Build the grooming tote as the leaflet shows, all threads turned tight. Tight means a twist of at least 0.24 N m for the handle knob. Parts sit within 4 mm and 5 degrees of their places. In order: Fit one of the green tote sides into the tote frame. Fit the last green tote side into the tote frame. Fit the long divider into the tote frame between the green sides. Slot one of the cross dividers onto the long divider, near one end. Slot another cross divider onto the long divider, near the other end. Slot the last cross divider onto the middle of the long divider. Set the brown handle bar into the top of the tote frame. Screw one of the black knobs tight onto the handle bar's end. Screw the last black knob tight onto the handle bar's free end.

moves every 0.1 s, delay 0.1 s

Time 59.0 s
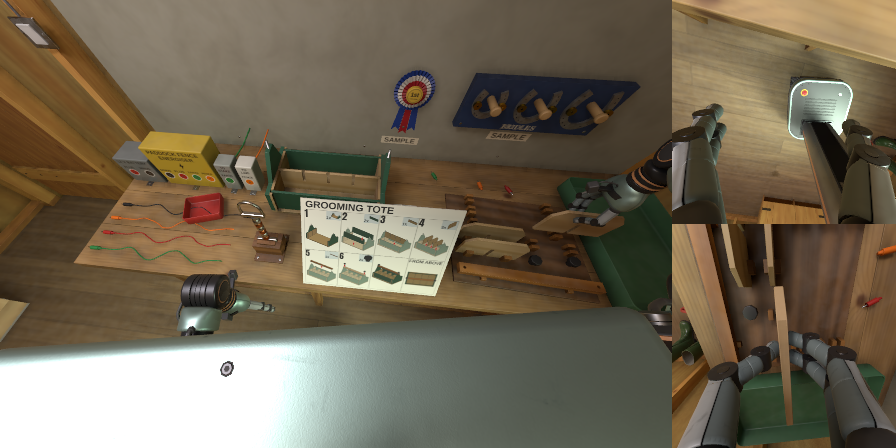C560 R662633343499600507510493599003t500489645i512509646m488510646e629579267 L431678279500600500600500507126t500575645i512426647m488426647e433621200

R452488536503494502500
R453489536503495502500
R453489536502495501500
R453487536502495501500
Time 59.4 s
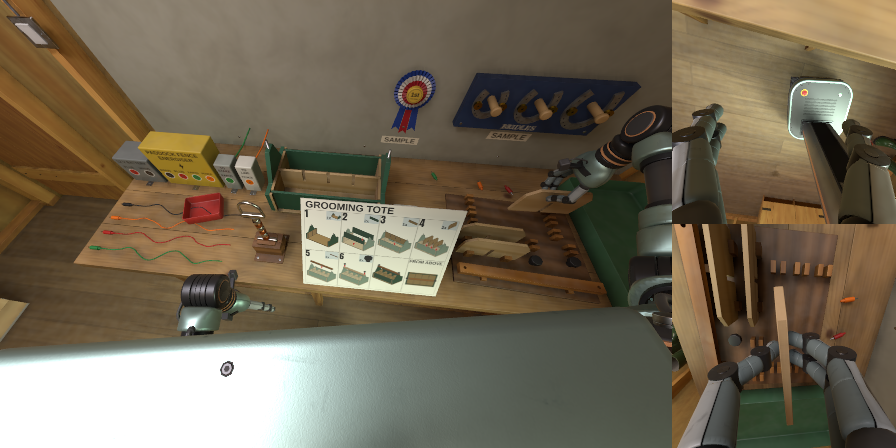C560 R642629357495599510502490599003t500489645i512509646m488509646e620586277 L432678279500600500600500507126t500575645i512426647m488426647e433621200

R452486536502495501500
R453486534502495500500
R452486534502495500500
R452486534503495500500
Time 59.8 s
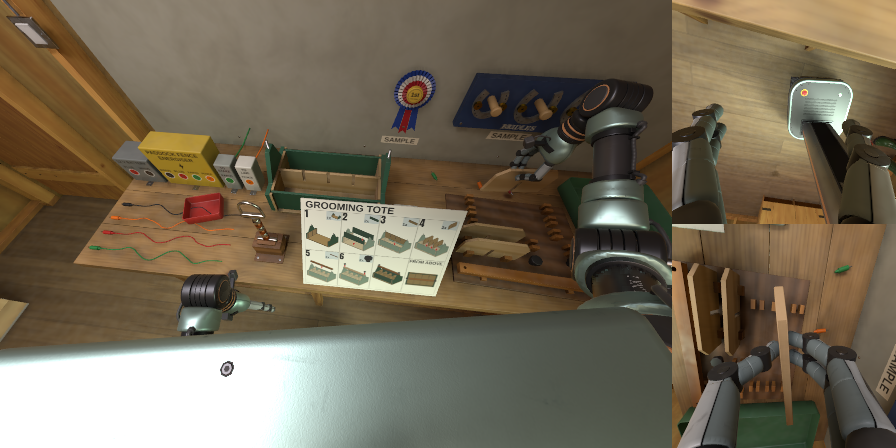C560 R625624370494599512496488599003t500489645i512509646m488510646e607590292 L432678279500600500600500507126t500575645i512426647m488426647e433621199

R451485534502495500500
R452485531502495499500
R449484531502494499500
R449485529502493499500
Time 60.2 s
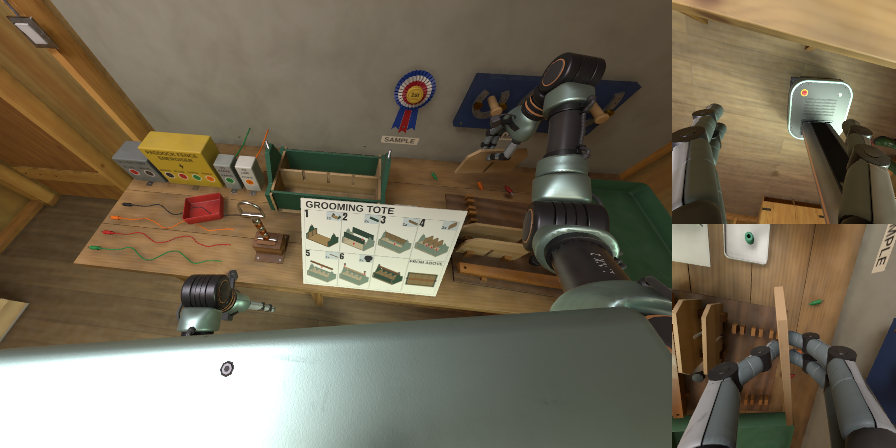C560 R605619384493599514489485598003t500489645i512509646m488510646e592588304 L432678279500600500600500507126t500575645i512426647m488426647e433621199

R448484528501492499500
R448485526501491498500
R447486524502490498500
R446486522502488498500
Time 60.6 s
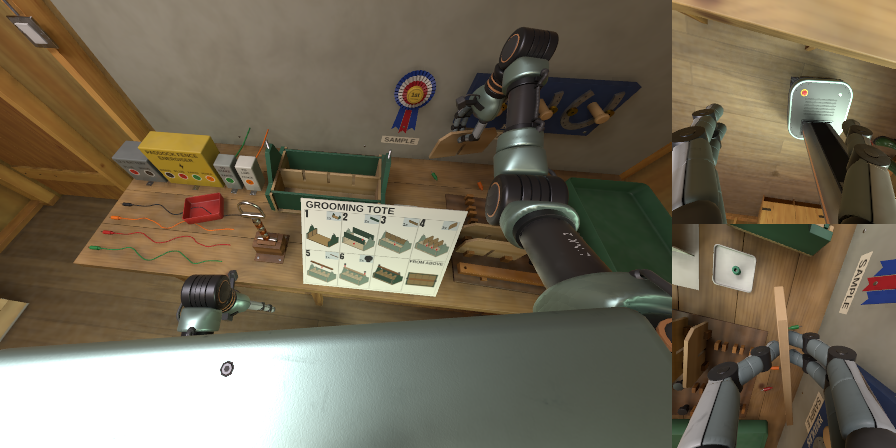C560 R584613396493599515477484596003t500489645i512509646m488510646e576582314 L432678279500600500600500507126t500575645i512426647m488426647e433621199

R445487520501486498500
R444488516500485498500t500520490i500482491m500483492
R444491512500483497500
R445493508500481497500
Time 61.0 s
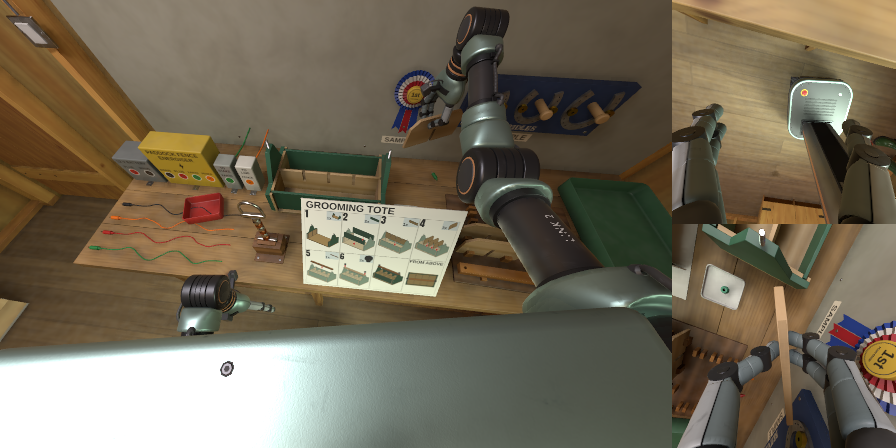C560 R561609404493599514457485589003t500489645i512509646m488509646e561572320 L432678279500600500600500507126t500575645i512426647m488426647e433621199

R446497504500480497500
R452500499500480498500
R456503494500480498500
R461506490499480498500
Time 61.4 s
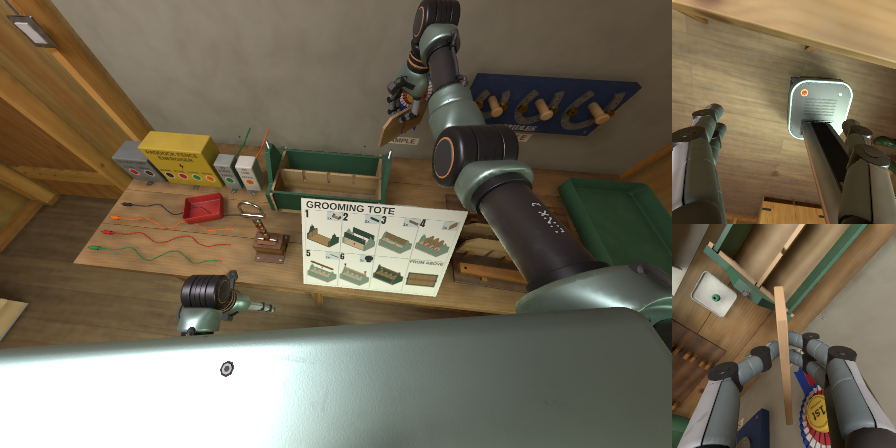C560 R538608405494599511431487571003t500489645i512509646m488509646e550567321 L432678279500600500600500507126t500575645i512426647m488426647e434621199

R463511486498479498500
R466514484498479498500
R469516481498479498500
R474519478498479498500
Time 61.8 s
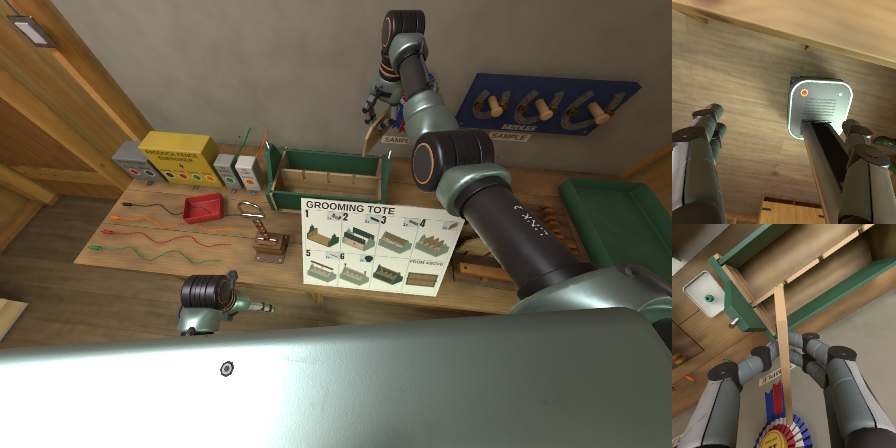C560 R523614399494600507412492547003t500489645i512509646m488509646e542571318 L432678279500600500600500507126t500575645i512426647m488426647e434621199

R477522476498480498500
R480526474497480498500
R482528473497481498500
R488525477497485499500
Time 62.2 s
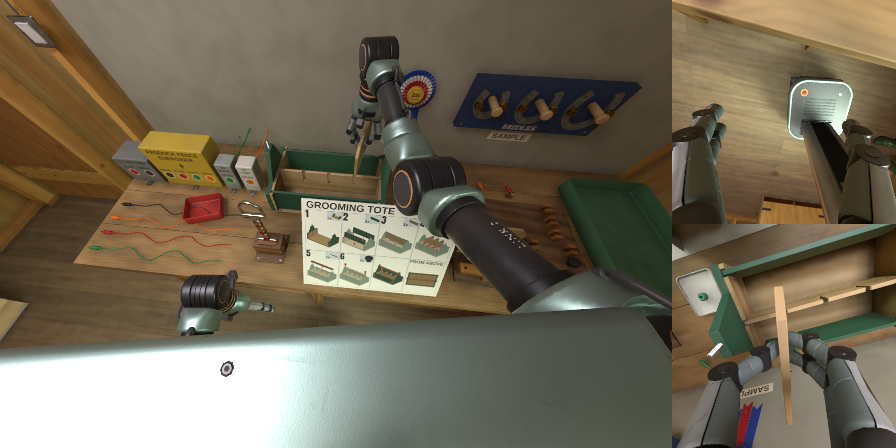C560 R515623390496600502403495524003t500489645i512509646m488509646e536582312 L432678279500600500600500507126t500575645i512426647m488426647e433621199

R493520485498491499500
R498513492499496500500
R500507496500498500500
R501503498
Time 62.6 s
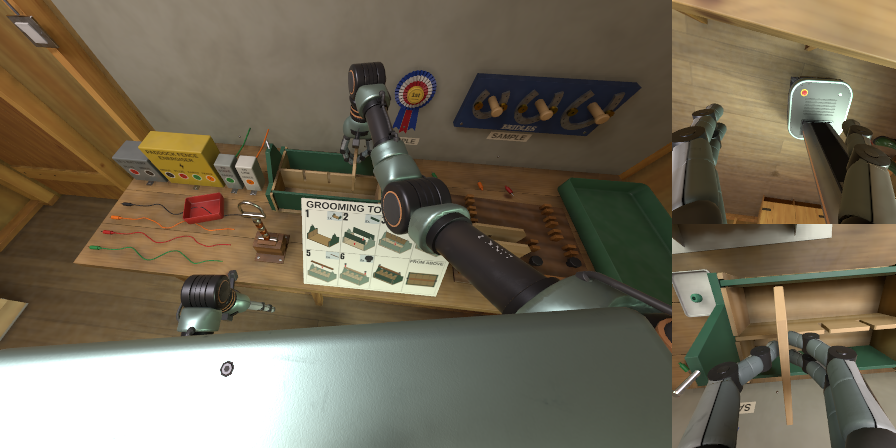C560 R513632385497600499401497512003t500489645i512509646m488509646e534587309 L432678279500600500600500507126t500575645i512426647m488426647e434621199

hold
hold
hold
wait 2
R502498498
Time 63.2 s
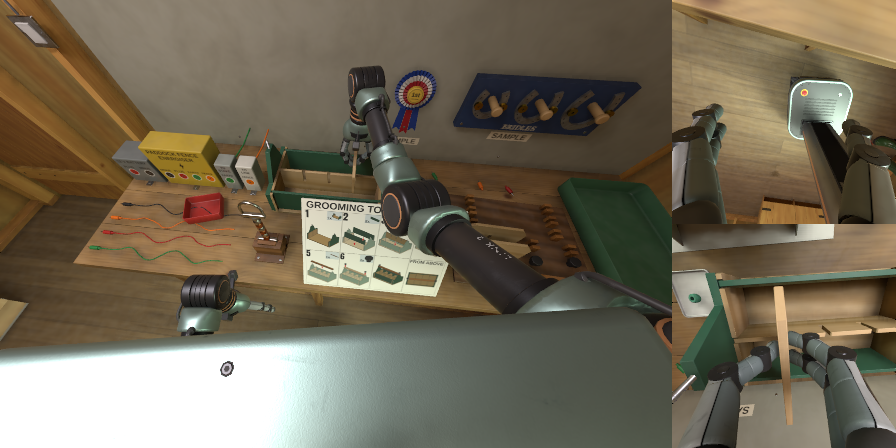C560 R512632385497600499401497512003t500489645i512509646m488509646e534587309 L432678279500600500600500507126t500575645i512426647m488426647e434621199

hold
R502499498
hold
R501499499
hold
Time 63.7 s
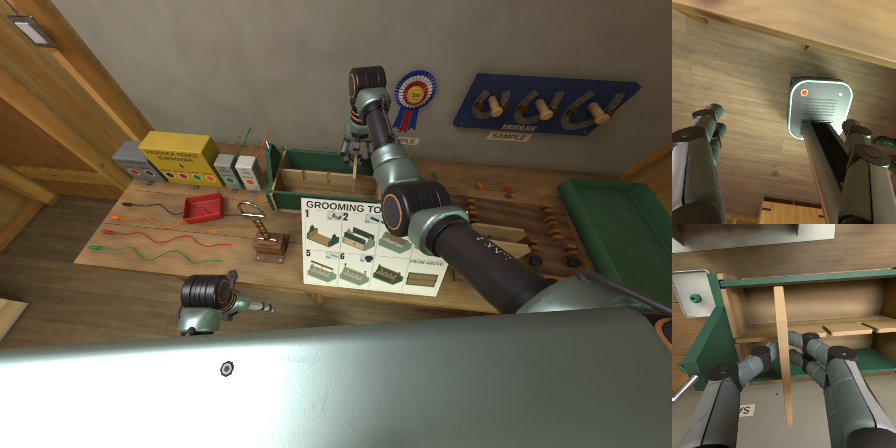C560 R513632385497600499401497512003t500489645i512509646m488509646e534587309 L432678279500600500600500507126t500575645i512426647m488426647e433621199

R501500497499500502500
R501502496499501503500
R502502496499501503500
R501501497
R501504498
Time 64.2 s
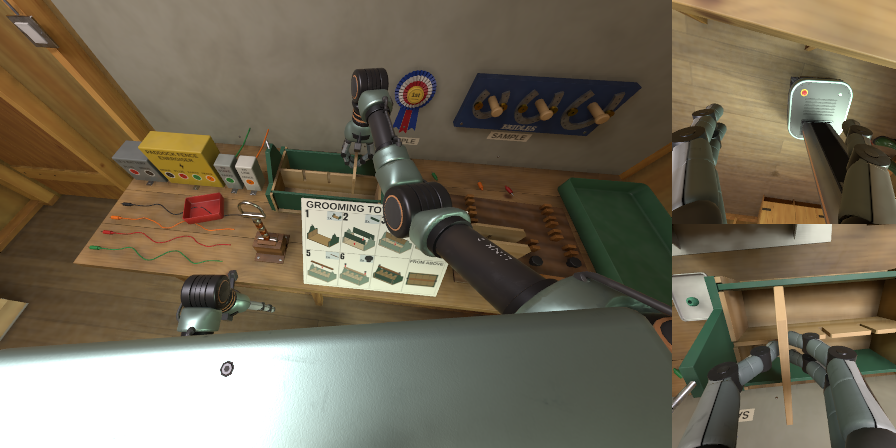C560 R513633384493600498401494513003t500489645i512509646m488509646e535588309 L432678279500600500600500507126t500575645i512426647m488426647e433621199

R500507498
R500507500
R500505501
R500505499503500500500
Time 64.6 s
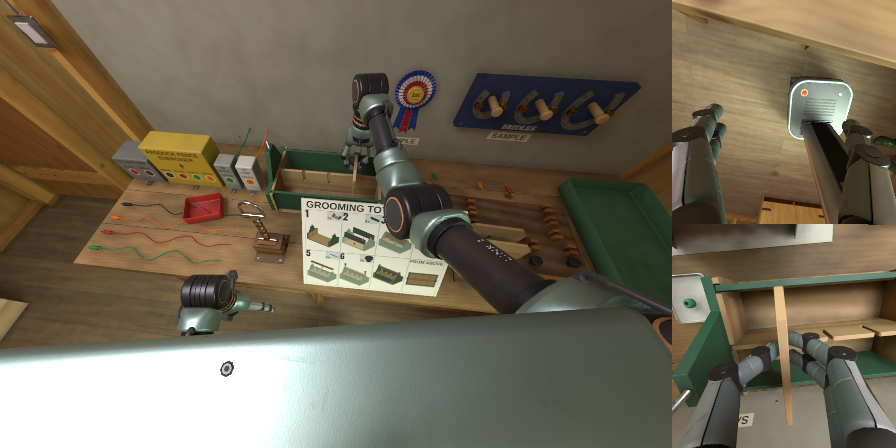C560 R513636384493600497401494512003t500489645i512509646m488509646e536589309 L432678279500600500600500507126t500575645i512426647m488426647e434621199

R501507494505500500500
R500506494505500500500
hold
R500499499
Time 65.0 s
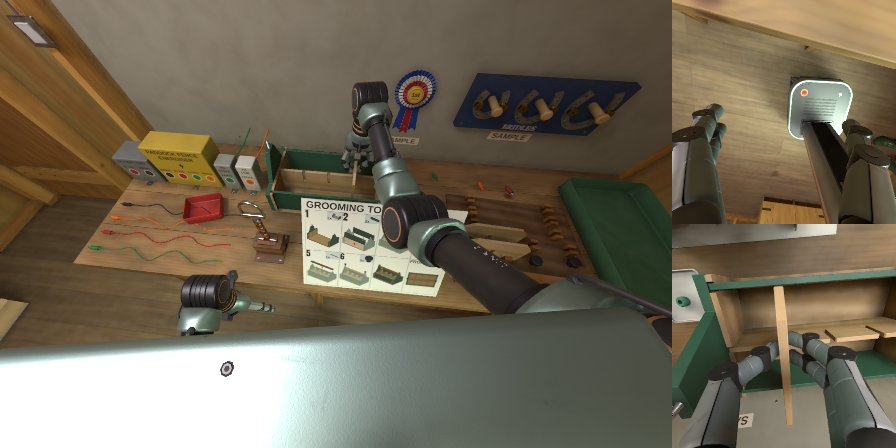C560 R513639384493600503401493512003t500489645i512509646m488509646e535594305 L432678279500600500600500507126t500575645i512426647m488426647e433621199

R501499499
hold
hold
R501508498
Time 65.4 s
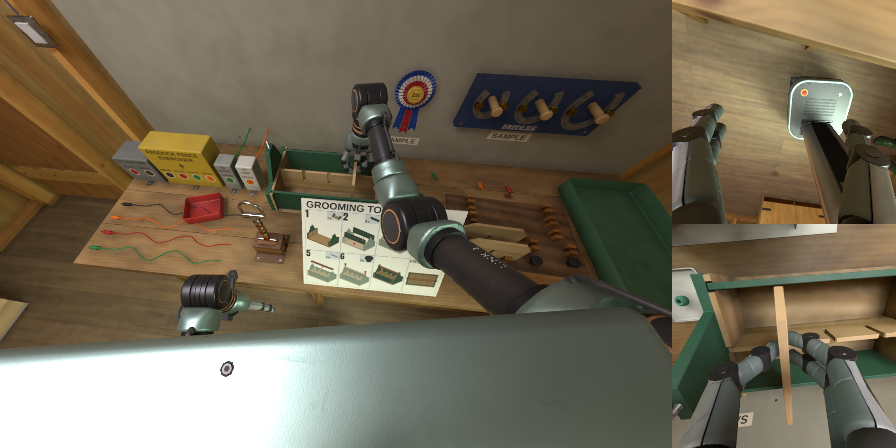C560 R513639383493600503401493512003t500489645i512509646m488509646e535594305 L432678279500600500600500507126t500575645i512426647m488426647e433621199

R501519498
R501530498
R501533500
R500535499
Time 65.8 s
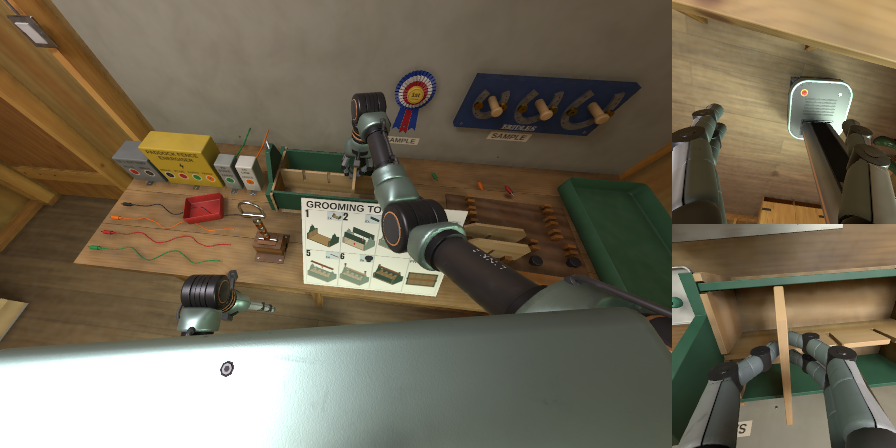C560 R513648383493600503401493512003t500489645i512509646m488509646e536596304 L432678279500600500600500507126t500575645i512426647m488426647e434621199

R500531499
R500523499
R501514499
R501505499
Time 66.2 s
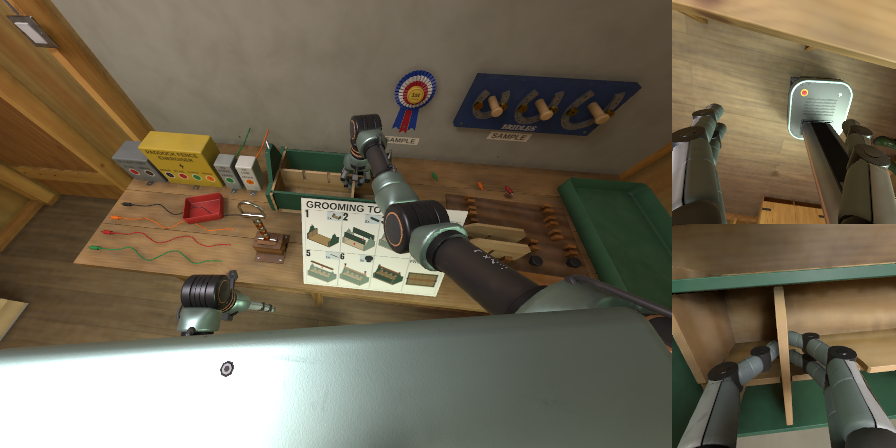C560 R513660383493600503401493512003t500489645i512509646m488509646e536595305 L432678279500600500600500507126t500575645i512426647m488426647e433621199

hold
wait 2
Rt500510496i500490496m500491496
R501498499t500499500i500499500m500499500
R501497499t500499500i500501500m500502500
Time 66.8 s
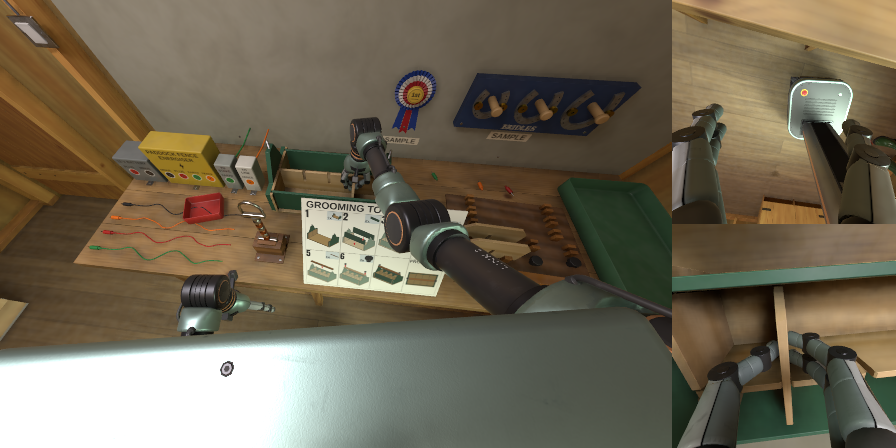C560 R513661384493600503401493512004t500488645i512509646m488510646e537595305 L432678279500600500600500507126t500575645i512426647m488426647e434621199

R500495499t500498500i500503500m500503500
R500486499t500497500i500504500m500504500
R501477498t500492500i500509500m500508500
R504469494501503501500t500489500i500512500m500511500
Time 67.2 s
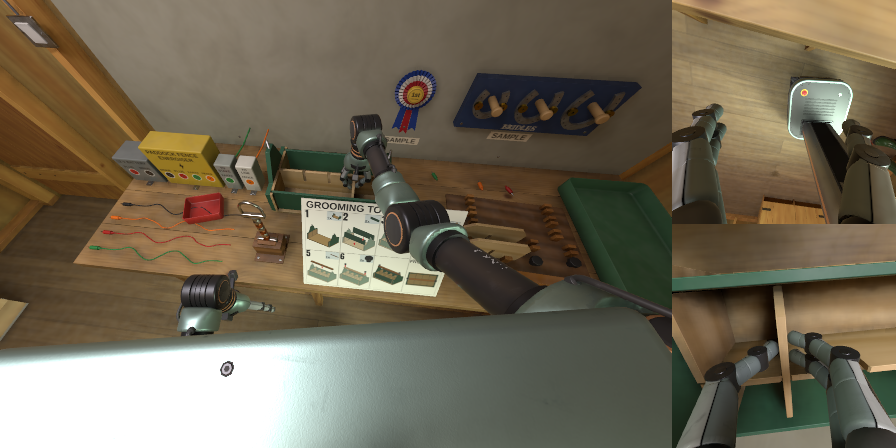C560 R513654383493600503401493513016t500482646i512515646m488516647e536596304 L432678279500600500600500507126t500575645i512426647m488426647e433621199

R507465490502507503500
R513469483504512505500t500495500m500506500
R521475478505517507500
R531478473506521508500
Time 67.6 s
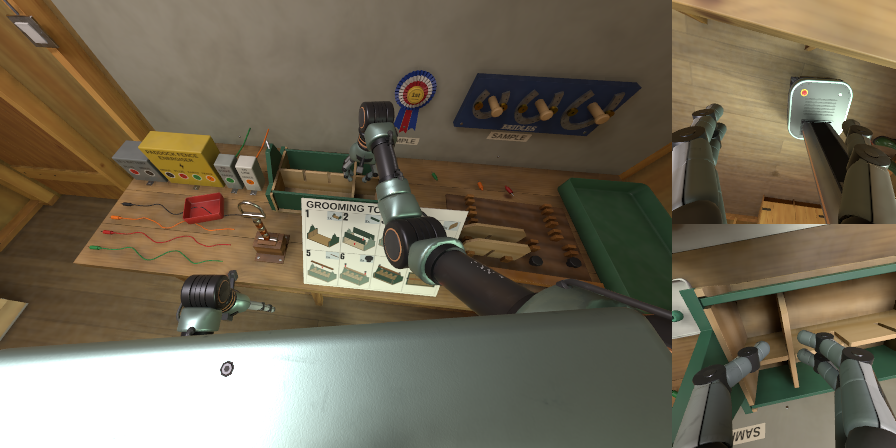C560 R518644378488599510405486527031t500475646i512523646m488523647e538606296 L432678279500600500600500507126t500575645i512426647m488426647e434621199

R538478473506523508500
R546481473504525508500
R551485477503524508500
R555490481501522507500
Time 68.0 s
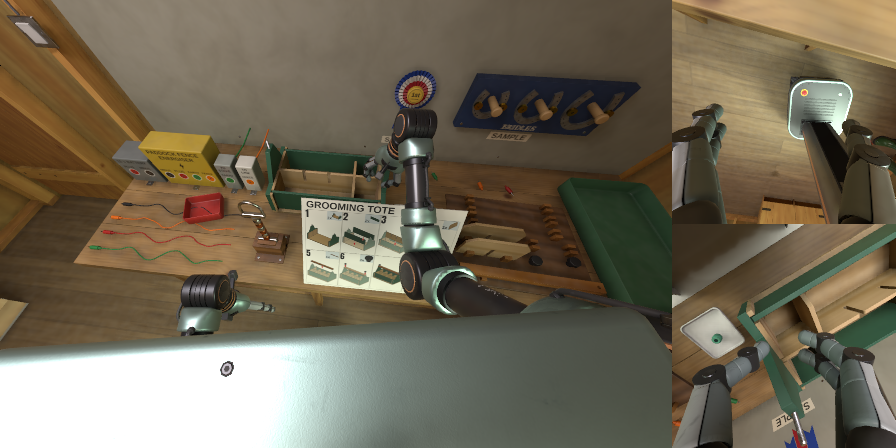C560 R538636367481596523424471558031t500475646i512524646m488524647e551617286 L432678279500600500600500507126t500575645i512426647m488426647e433621199

R557493484499520505500
R556497487498517504500
R556500489497516503500
R556503490496514501500
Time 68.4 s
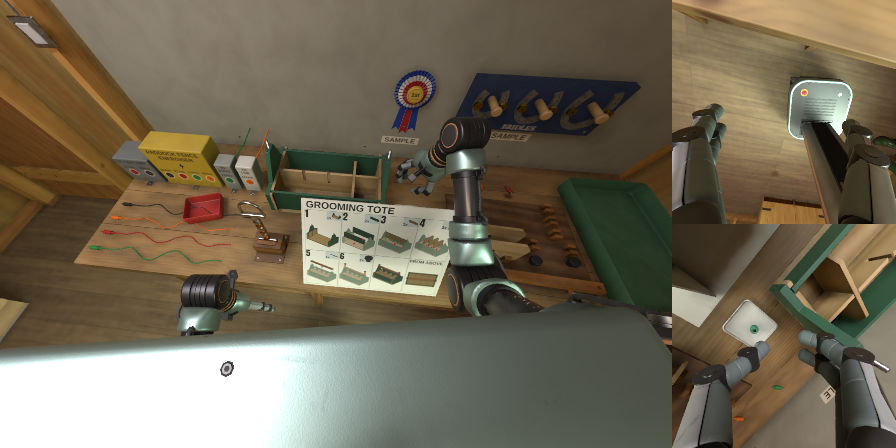C560 R561635363482595524442470576031t500475646i512524646m488524647e577618280 L432678279500600500600500507126t500575645i512426647m488426647e433621199

R556504490496513500500
R556505491495512500500
R556506491495512500500
R556506490495511499500
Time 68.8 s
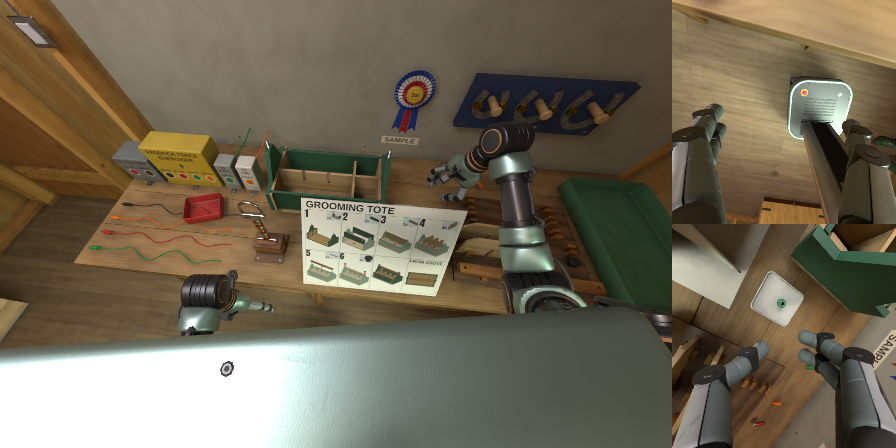C560 R581637360486597521455475585031t500475646i512524646m488524647e599611275 L432678279500600500600500507126t500575645i512426647m488426647e433621200

R556507489495510498500
R554506489494510498500
R555506488494510497500
R554506486495510497500
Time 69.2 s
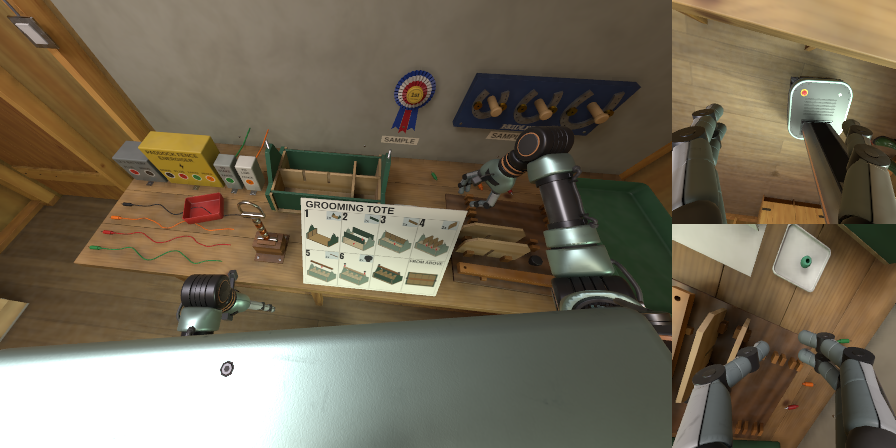C560 R608641355492599514469484594031t500475646i512524646m488524647e613601270 L432678279500600500600500507126t500575645i512426647m488426647e433621200

R553506485495509497500
R554506484495509497500
R554506483495510497500
R553505482496510497500
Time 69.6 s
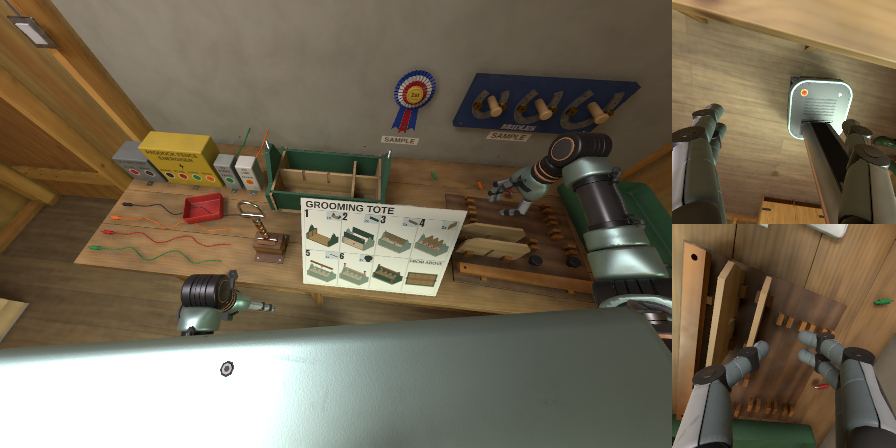C560 R630644349497600507482492598031t500475646i512524646m488524647e621593266 L432678279500600500600500507126t500575645i512426647m488426647e433621200

R552504481497510497500
R553505480498510498500
R552505480498510498500
R549505482499510499500
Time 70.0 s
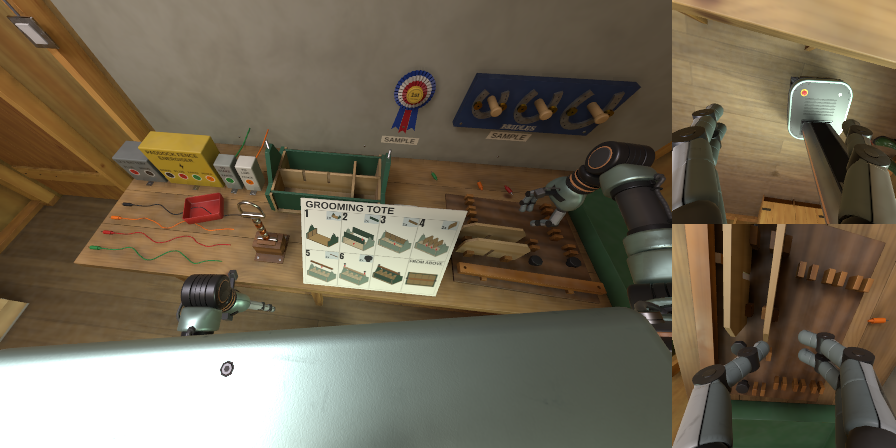C560 R652647342500600504496496600031t500475646i512524646m488524647e626586264 L432678279500600500600500507126t500575645i512426647m488426647e433621200

R544504484499509499500
R535504486500508500500
R523502490500505500500
R512500494
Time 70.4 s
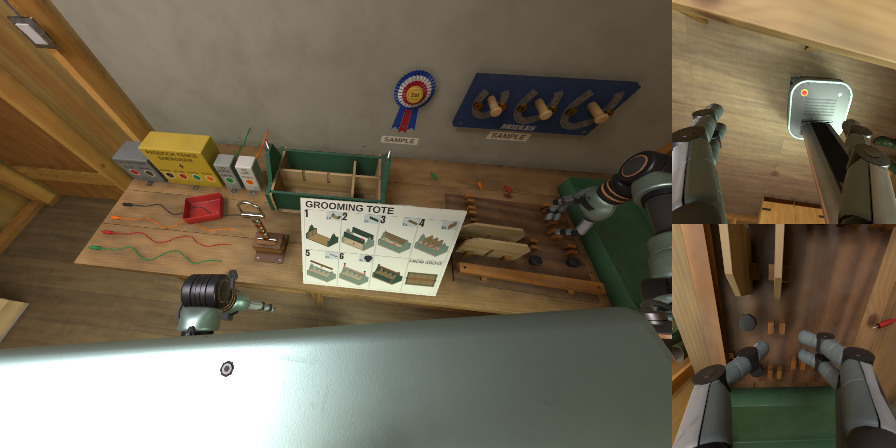C560 R665648337500600504505496600031t500475646i512524646m488524647e627583265 L432678279500600500600500507126t500575645i512426647m488426647e433621200

R503499498500501499500
hold
hold
hold
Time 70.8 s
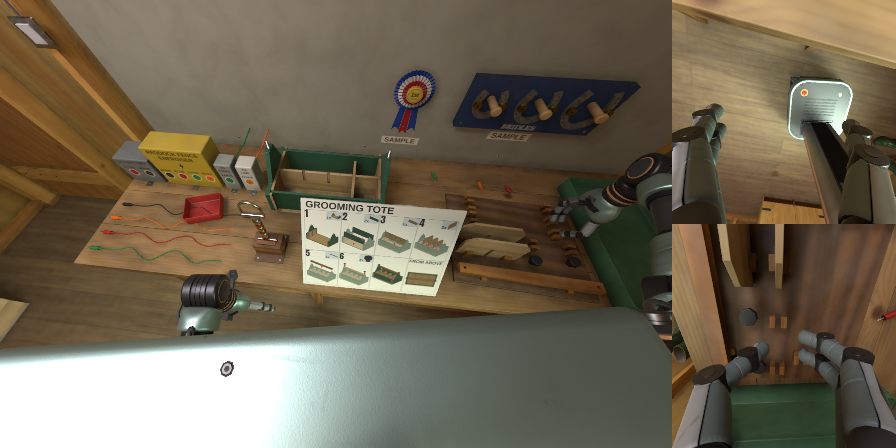C560 R666649337500600504506496600031t500475646i512524646m488524647e627583266 L432678279500600500600500507126t500575645i512426647m488426647e433621200

hold
hold
R498498499
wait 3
B501503499
B502512497
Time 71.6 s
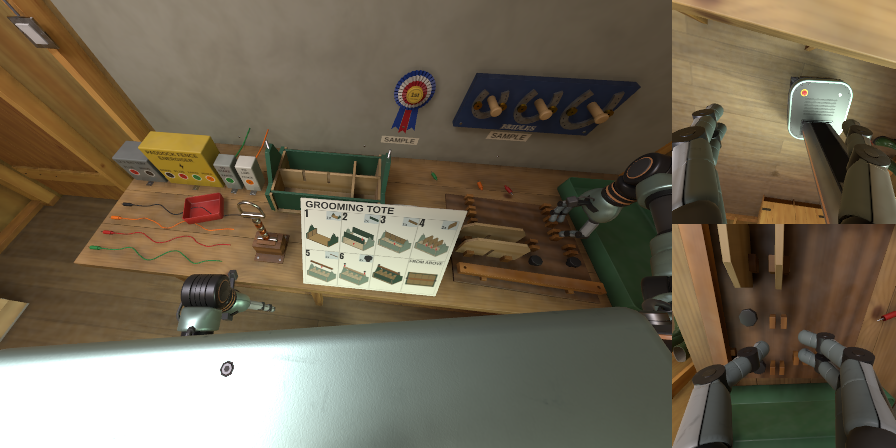C560 R666649337500600504506496600031t500475646i512524646m488524647e626583266 L431678279500600500600500507126t500575645i512426647m488426647e432621200

B504526494
B506540492
B507550490
B509559488
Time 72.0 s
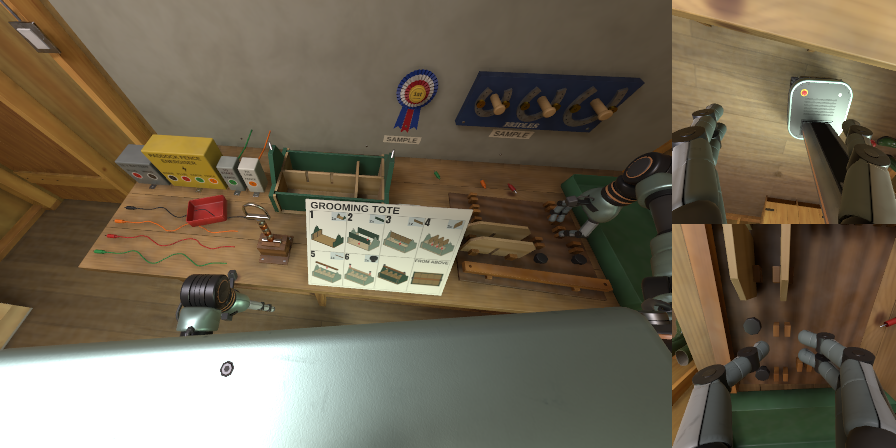C560 R664649337500600504506496600031t500475646i512524646m488524647e622583265 L430678279499600500600501507126t500575645i512426647m488426647e426621200

B510565486
B511566485
B510563486
B509558487
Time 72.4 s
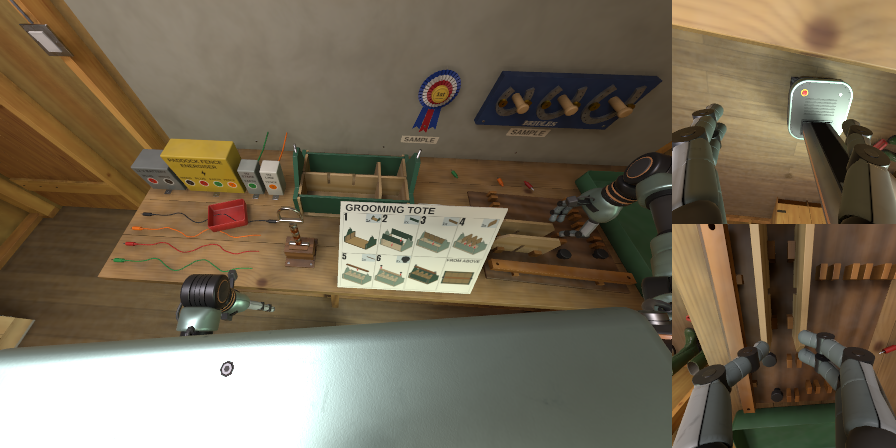C560 R666648337501600504506496600031t500475646i512524646m488524647e627583266 L432678279500600500600500507126t500575645i512426647m488426647e433621200

B507550489
B506540491
B504526494
B502513497
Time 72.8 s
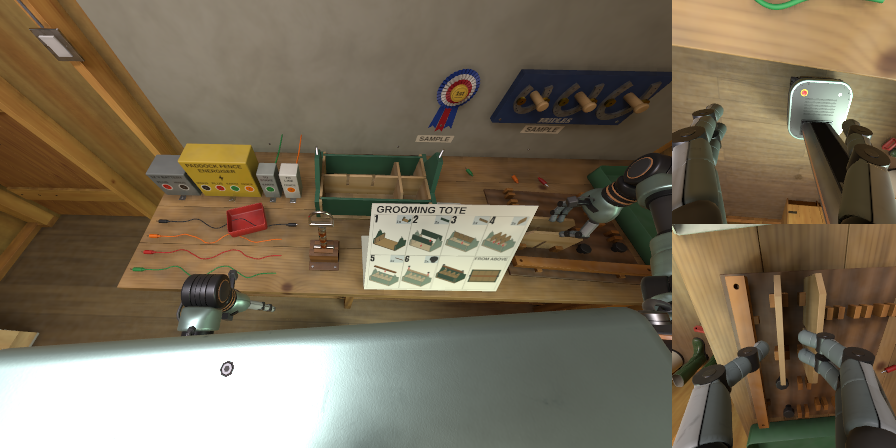C560 R667648337501600504506496600031t500475646i512524646m488524647e628583266 L433679279500600500600500507126t500575645i512426647m488426647e434621200

hold
hold
hold
hold
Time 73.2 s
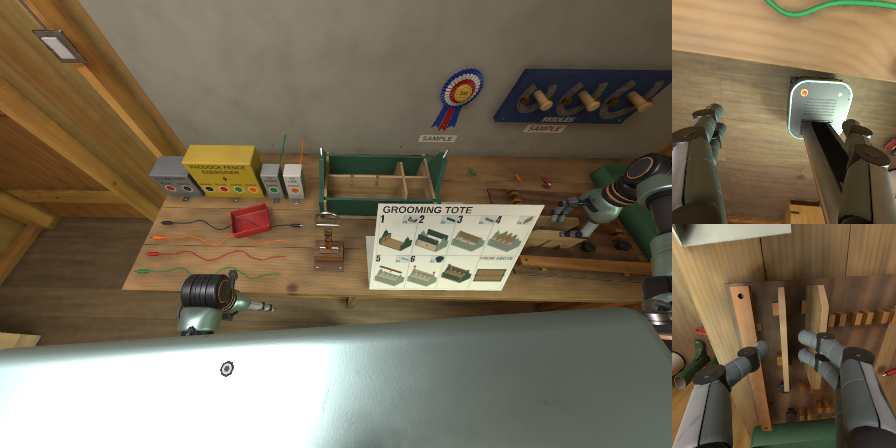C560 R666649337500600504506496600031t500475646i512524646m488524647e626583266 L431678279500600500600500507126t500575645i512426647m488426647e432621200

hold
R495503499t500503500i500498500m500498500 B500500500
R496512499t500505500i500495500m500495500
R497518500t500505500
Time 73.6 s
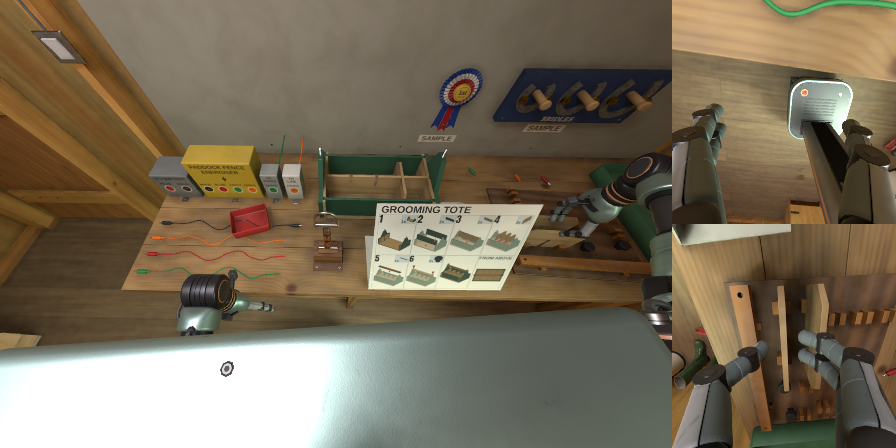C560 R666650337501600504506496600029t500476646i512523646m488523647e627585266 L432679279500600500600500507126t500575645i512426647m488426647e433621200

R498517500t500505500i500496500m500495500
R498516500t500505500i500495500m500495500
R498514499t500505500m500495500
R498513499t500505500i500495500m500495500
